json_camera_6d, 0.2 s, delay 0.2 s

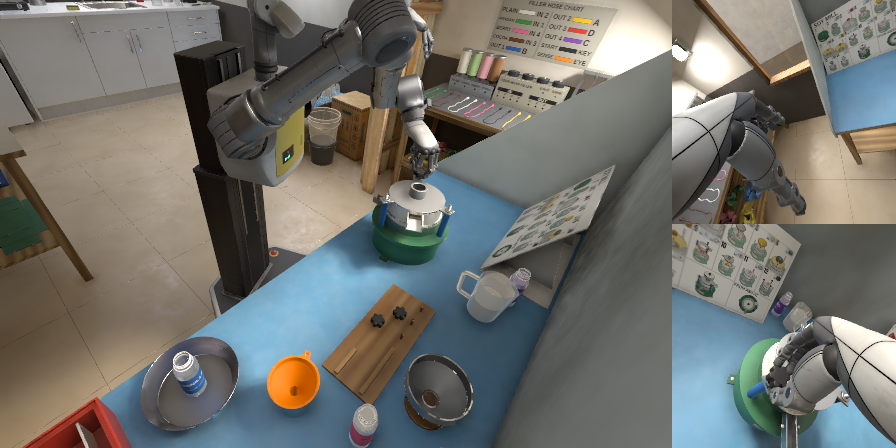R 253 -159 955, -7 76 64, 48 59 -65, 26, tips 15 26 134, 27 70 136, 7 67 134, -12 47 60. L 290 -662 1222, -7 76 65, -95 -25 19, 104, tips 9 10 133, 25 -112 135, 7 -113 135, -11 -113 131. Base. Camera 1464, 7 -76 -65
{"right": {"position": [0.253, -0.159, 0.955], "rotation": [0.876, -0.261, 0.405, 0.477, 0.592, -0.650], "gripper": 0.026, "thumb": [0.015, 0.026, 0.134], "index": [0.027, 0.070, 0.136], "middle": [0.007, 0.067, 0.134], "ring": [-0.012, 0.047, 0.060]}, "left": {"position": [0.290, -0.662, 1.222], "rotation": [-0.301, 0.601, -0.740, -0.951, -0.246, 0.187], "gripper": 0.104, "thumb": [0.009, 0.010, 0.133], "index": [0.025, -0.112, 0.135], "middle": [0.007, -0.113, 0.135], "ring": [-0.011, -0.113, 0.131]}, "base": [0.000, 0.000, 0.000]}

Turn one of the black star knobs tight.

{"right": {"position": [0.254, -0.160, 0.955], "rotation": [0.875, -0.263, 0.407, 0.479, 0.593, -0.647], "gripper": 0.043, "thumb": [0.014, 0.021, 0.134], "index": [0.027, 0.079, 0.136], "middle": [0.007, 0.078, 0.135], "ring": [-0.011, 0.043, 0.069]}, "left": {"position": [0.290, -0.662, 1.222], "rotation": [-0.301, 0.600, -0.741, -0.951, -0.246, 0.187], "gripper": 0.104, "thumb": [0.009, 0.010, 0.133], "index": [0.025, -0.112, 0.135], "middle": [0.007, -0.113, 0.135], "ring": [-0.011, -0.113, 0.131]}, "base": [0.000, 0.000, 0.000]}
